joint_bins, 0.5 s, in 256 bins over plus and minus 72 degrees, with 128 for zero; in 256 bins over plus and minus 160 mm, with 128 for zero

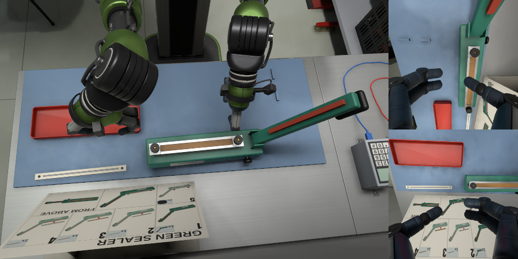R joints -6 36 82 -43 -110 -109, 660 -233 1130, 0 0 -100, -12 99 0, 36, tips 0 -27 129, 12 26 130, -12 26 130. L joints -19 16 98 -10 -75 -166, 595 60 1039, 0 0 -100, 100 -9 0, 35, tips 0 27 130, 12 -26 131, -12 -26 131. Torso joints 769. Base. Camera 876 -108 1756, -31 9 -95, 9 99 6

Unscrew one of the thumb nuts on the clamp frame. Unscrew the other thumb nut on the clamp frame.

128 129 128 128 127 129 73 128 128 128 128 128 128 128 128 128 128 129 128 128 127 127 72 128 128 128 128 128 128 128 128 128 123 128 128 128
